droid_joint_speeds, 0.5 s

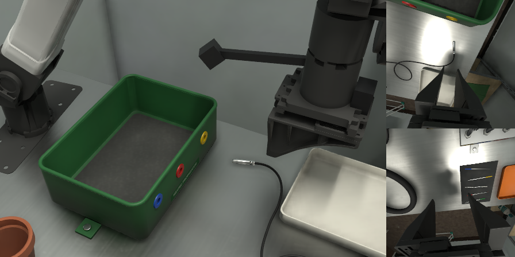R joints 0 26 72 83 90 4, 400 -296 947, 0 1 -100, 6 100 1, 75. L joints -3 34 77 72 87 -8, 423 319 874, -4 -5 -100, 7 100 -6, 28. Camera 488 -123 1304, -27 68 -68, 94 34 -3

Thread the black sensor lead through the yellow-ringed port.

[0.00, 0.00, 0.00, 0.00, 0.00, 0.00, 0.00, 0.00, 0.03, 0.07, -0.16, 0.00, -0.06, 0.63]
